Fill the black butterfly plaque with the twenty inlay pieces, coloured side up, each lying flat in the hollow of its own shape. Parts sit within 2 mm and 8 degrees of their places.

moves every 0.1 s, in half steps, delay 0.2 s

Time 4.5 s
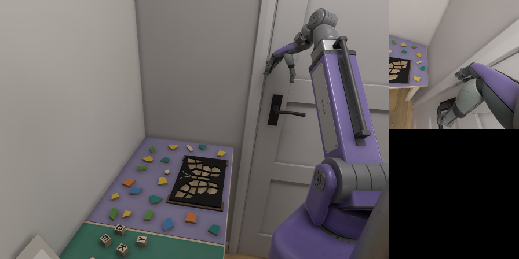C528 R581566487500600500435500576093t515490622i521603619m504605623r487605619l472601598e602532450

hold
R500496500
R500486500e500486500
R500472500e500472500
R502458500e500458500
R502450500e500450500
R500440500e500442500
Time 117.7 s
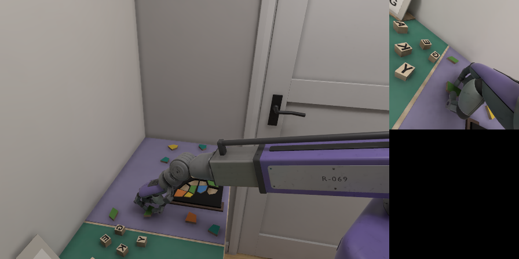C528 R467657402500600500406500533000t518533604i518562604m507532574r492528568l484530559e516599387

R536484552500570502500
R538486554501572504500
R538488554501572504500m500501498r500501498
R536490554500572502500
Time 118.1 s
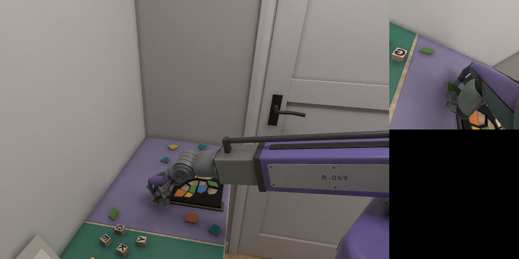C528 R473654412498600499430499572000t518533604i518562604m507532571r492528565l483530557e519597385

R536490554498572502500
R537492556498572502500
R538492554498572502500
R538494554498572502500
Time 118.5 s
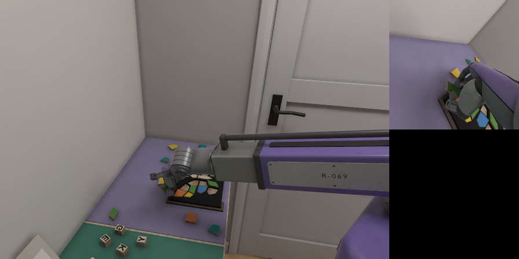C528 R480652423495600500473499596000t518533604i518562604m507532569r493529564l483530557e517595387

R538494554496572503500
R537494556496572501500
R536496554494572501500
R536498554494572503500
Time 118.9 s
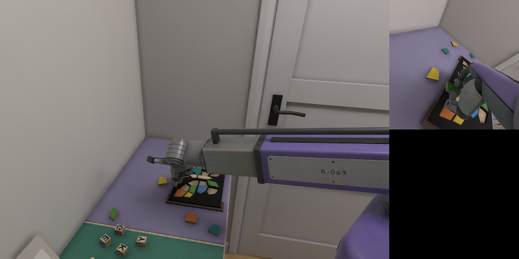C528 R487651434492600501522501598000t518533604i518562604m507532569r493529564l483530557e511594393

R538498554494572503500
R538496554494572501500
R538496554492570501500
R536500554492570503500
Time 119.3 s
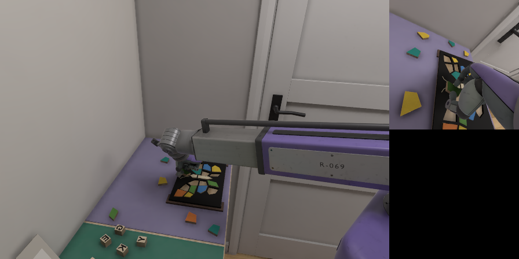C528 R494651445490600501566506575000t518533604i518562604m507532569r493529564l483530557e505594406

R538502554492572503500
R538502554492572503500
R536502552492568503500
R533506549492562503500
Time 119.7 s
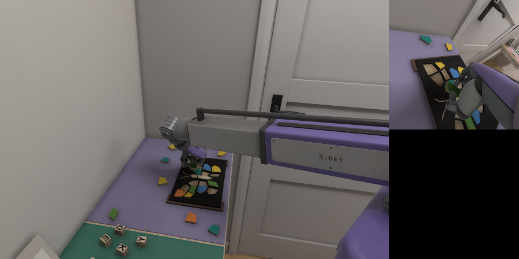C528 R501651456489599501594510534000t518533604i518562604m507532569r493529564l483530557e502593425

R530510543492554503500
R522510529494538501500
R513510514496520501500
R505508505
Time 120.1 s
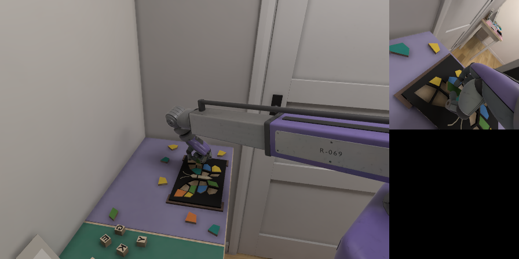C528 R508653466487599501599513490000t518533604i518562604m507532569r493529564l483530557e504594447

R502504502500502500500
R502500500
hold
hold
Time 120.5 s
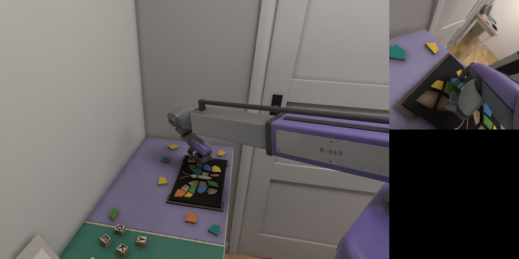C528 R508654466487599501598513486000t518533604i518562604m507532569r493529564l483530557e505595449

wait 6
R502504498
R502510498500500498500
R502512500
R502510502
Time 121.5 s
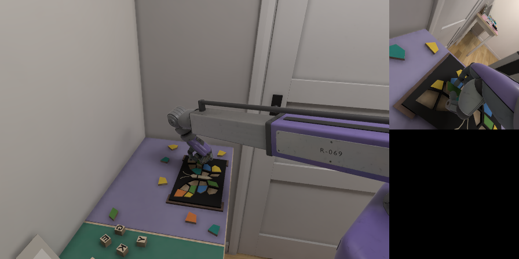C528 R508655466487599501598513487000t518533604i518562604m507532569r493529564l483530557e505596449

R503504504
R503500504
R505498503502502500500
R506500501506502497500
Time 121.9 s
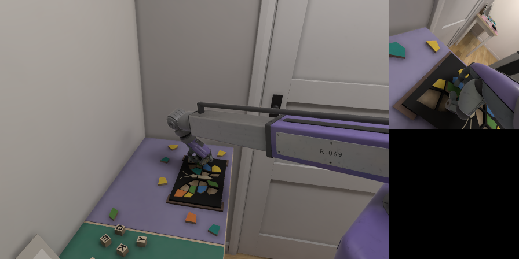C528 R508657467488599501598512487000t518533604i518562604m507532569r493529564l483530557e504598449

R504502499506500489500
R500504498505500485500
R498502500504500487500
R500500500
